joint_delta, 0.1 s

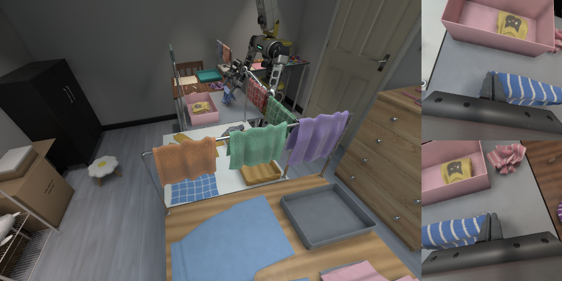R joints 9 16 -41 131 -6 -101 42, 383 -102 937, 58 -1 -81, -1 -100 0, 2. L joints 15 23 -46 131 1 -101 50, 384 100 937, 58 -1 -82, -1 -100 1, 2. Torso joints 485. Base. Camera 802 1453 1583, -12 -76 -64, -98 21 -6

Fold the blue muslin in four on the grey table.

R469518474522475507523501 L475518473525475503524501 T499 B500500500
